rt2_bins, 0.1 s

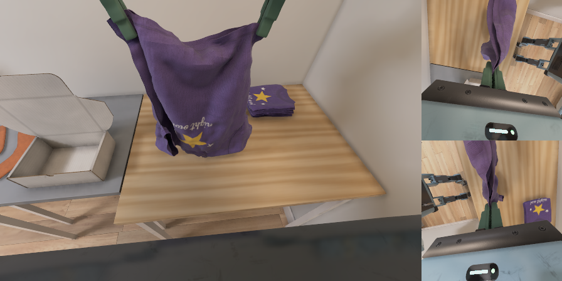R 507 -133 440, -1 25 -97, 100 1 -1, 2. L 506 107 445, 1 -25 -97, -100 -1 0, 3. Base. Head -5 52. Camera 166 -7 552, 61 -5 -79, -9 -100 0

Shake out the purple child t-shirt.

0 128 128 128 128 128 128 254 128 128 128 128 128 128 255 128 128 128 128 128
